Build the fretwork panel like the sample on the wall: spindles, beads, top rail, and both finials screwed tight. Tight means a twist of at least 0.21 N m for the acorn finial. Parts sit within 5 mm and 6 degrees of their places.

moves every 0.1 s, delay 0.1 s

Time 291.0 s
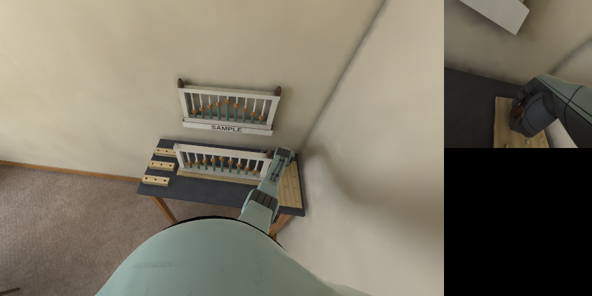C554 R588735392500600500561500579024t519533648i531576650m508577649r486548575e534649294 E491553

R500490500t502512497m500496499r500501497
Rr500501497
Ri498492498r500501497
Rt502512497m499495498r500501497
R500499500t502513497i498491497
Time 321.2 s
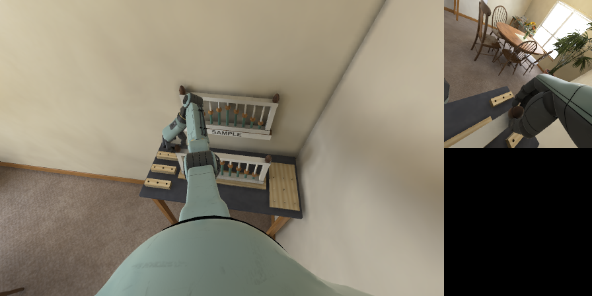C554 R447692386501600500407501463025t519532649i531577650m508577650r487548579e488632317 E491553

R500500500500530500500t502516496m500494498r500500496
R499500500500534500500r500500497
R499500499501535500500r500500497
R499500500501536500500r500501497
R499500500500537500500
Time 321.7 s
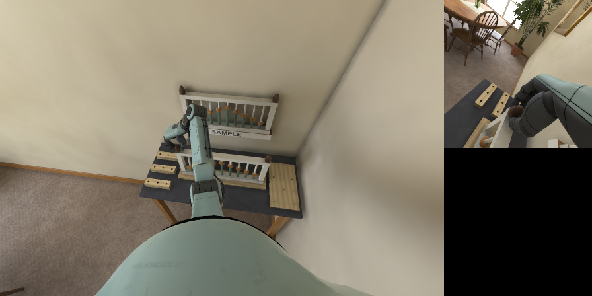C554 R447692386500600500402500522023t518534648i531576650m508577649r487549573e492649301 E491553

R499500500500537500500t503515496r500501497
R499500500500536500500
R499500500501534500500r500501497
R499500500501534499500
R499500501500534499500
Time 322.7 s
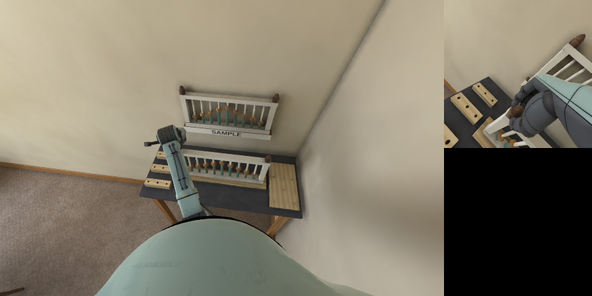C554 R447692386499600500500500600023t518534648i531576650m508576650r487551567e484661280 E491553

R499500501500536499500
R499500501499537499500
R499500501499537499500
R499500501499538498500
R499500501499539499500
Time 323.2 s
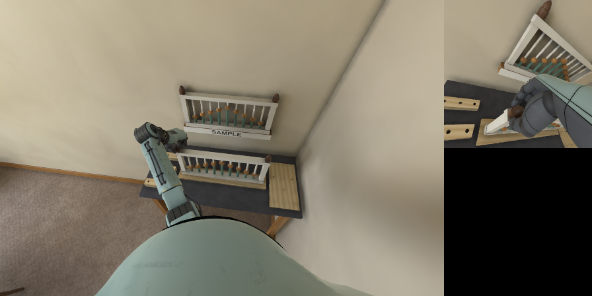C554 R447692386499600501564500577023t518534648i531576650m508577649r487551567e474655287 E491553

R499500501499538499500
R499500501499533499500
R499500501499530499500
R500500501499529500500t505516496
R500500501499525500500
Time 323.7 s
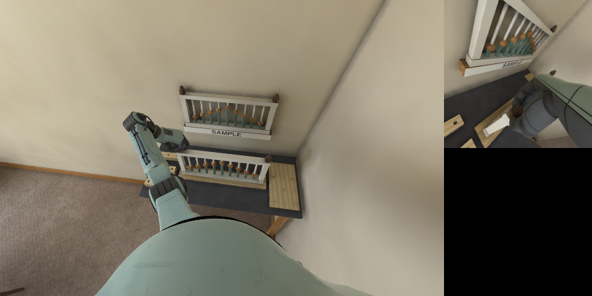C554 R446692386500600501598500521023t518534648i531576650m508577650r487551567e462639302 E491553

R500500501499521500500
R500500501499519500500
R500500501499516500500
R500500501499509500500
hold
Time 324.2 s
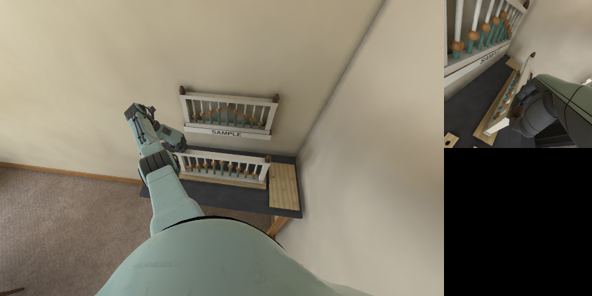C554 R446692386500600501598500481023t519535648i531576650m508577650r487551567e458621314 E491553

hold
R501500501499498500500t504513497
R501500501499496500500t502506499i499497499m500497499
R500500501499493500500t499500500i500501500m500501500
R500500501499488500500t499500500
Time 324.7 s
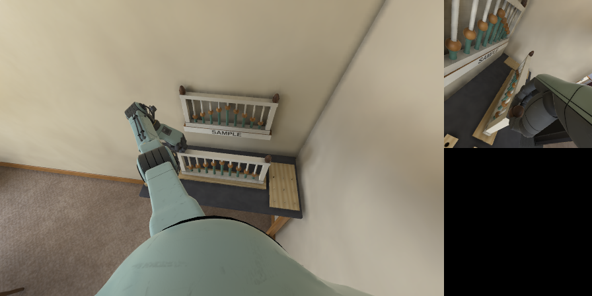C554 R446692386500600501598500481023t519534649i531577650m508577650r487551567e458621314 E491553

R500500500499482500500t500499500m500501500
R500500499500478500500i500501500
R500500499500475500500t500498500i500502500m500501500
R500500499500472500500t499496500i500504500m500503500
R501500499500469499500t500497500i500503500
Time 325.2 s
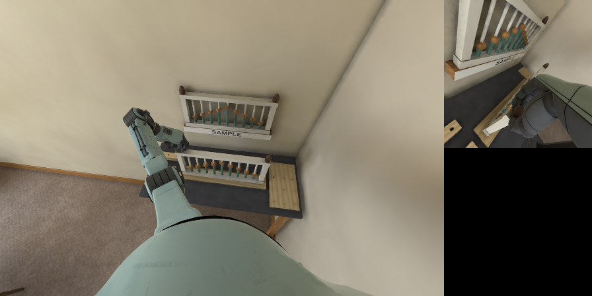C554 R446692386499600500599501516028t519532649i531579650m508580650r487551567e462636304 E491553

R501500500501468499500t500499500r500499501
R500501500501466500500i500501500r500498506
R500501500500463500500
R500500500500462500500r500499507
R500500500500462501500r500499506
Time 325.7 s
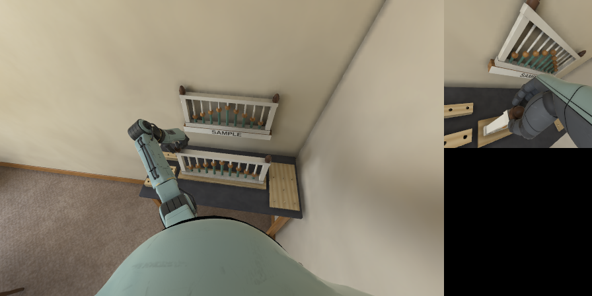C554 R446692386501600500569500572033t519530649i531582650m508582650r487549572e472653289 E491553

R501501500500463501500r500499505
R501501500500464501500r500500503
R500501500500465501500r500500502
R500500500500466501500
R500500500500467501500
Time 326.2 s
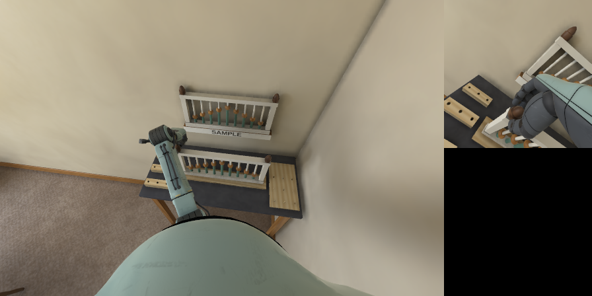C554 R446692386501600500505500600033t519530649i531582650m508582650r487549579e483661281 E491553

R500501500500467501500
R500501500499467501500
R500501501499467501500
R500501501499466501500
R500500500499465501500
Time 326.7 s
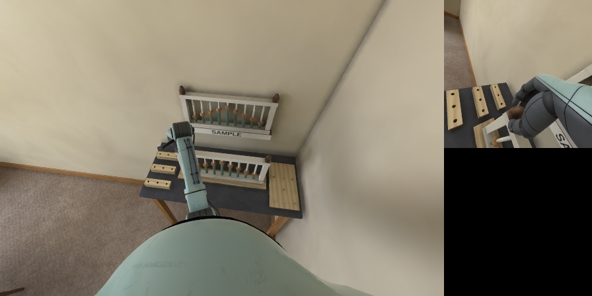C554 R446692386501600500445500583033t519530649i531582650m508582650r487548580e489660284 E491553

R500500500499465500500
R500500501499464500500
R500500501499463501500
R500500500499462501500
R500499500499465500500
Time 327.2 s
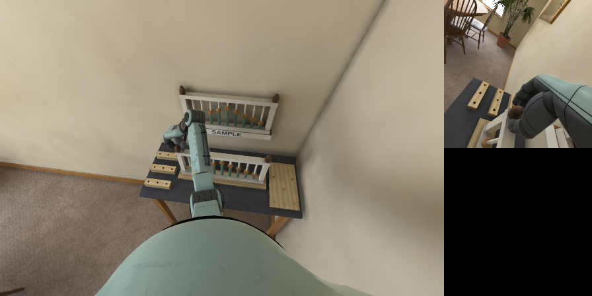C554 R446692386500600501404500529033t519530649i531582650m508582650r487548580e492651298 E491553

R500499500499468500500
R500499500499469500500
R500499500499472500500
R499499500500476500500
R500500500500478500500
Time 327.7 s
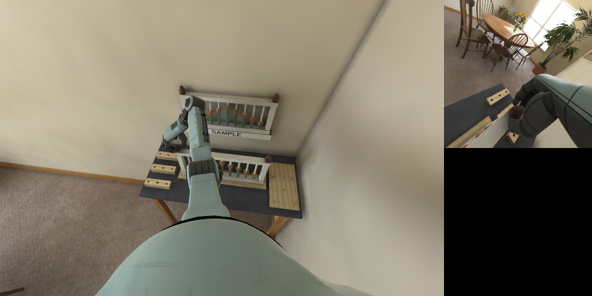C554 R446692386500600500405500468033t519530649i531582650m508582650r487548580e489634316 E491553

R500499500500483500500
R500498500500492500500
hold
hold
R500500500500501500500t501502500i499497500m500498500
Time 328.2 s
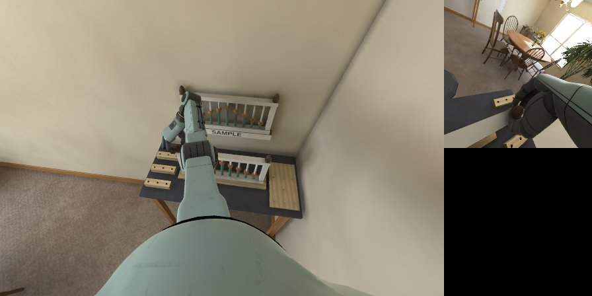C554 R446692386500600500416500446033t519530649i531582650m508582650r487548580e486623323 E491553

R500501500500502500500t501505500i499494500m500495500
Rt500505500i500494500m500495500
R500500500500502500500t500500499i500494500m500495500
R500499500500506500500t500501500i500498500m500498500
R500499500500511500500t501507499i499496499m500498499r500500499
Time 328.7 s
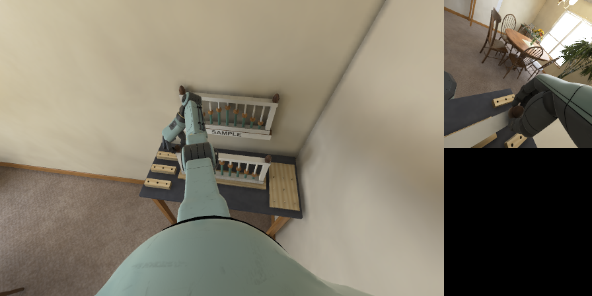C554 R446692386500600500414500449026t519531649i531577651m508577650r487548580e486624322 E491553

R500500500500518500500t501514497i499494498m500496498r500500496
R500500500500524500500t502517495i499492497m500494497
R500500500500526500500r500500496
R499500500500529500500t502516496i498491497m500493497r500500497
R499499499500533500500m500493498r500500497
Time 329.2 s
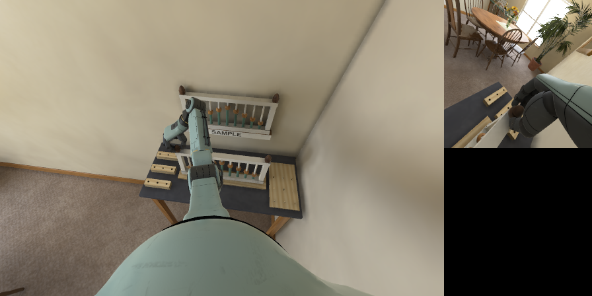C554 R446692386500600500401500488023t519534648i531576650m508576649r487549575e490639312 E491553

R499499499501535500500m500494498r500501497
R499499500501537500500
R499499500500538500500t503516496r500501497
R499499500500537500500
R499499500501535500500r500501497
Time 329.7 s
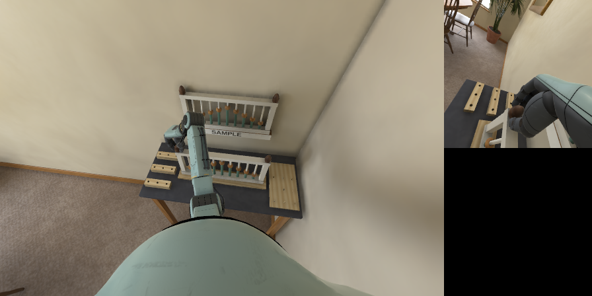C554 R447692386500600499416500555023t518534648i531576650m508576649r487550570e491655294 E491553

R499499500501534500500
R499499500500534500500
R499499500500534499500t504517496r500501499
R499499500500534499500
R499499500501534499500
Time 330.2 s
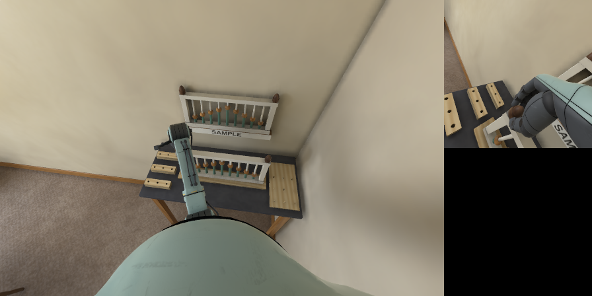C554 R447692385499600499467500594023t518534648i531576650m508576649r487551568e488661282 E491553

R499499500501534499500
R499499501500534499500
R498500501500535499500
R498499501500536499500
R499499501499537499500
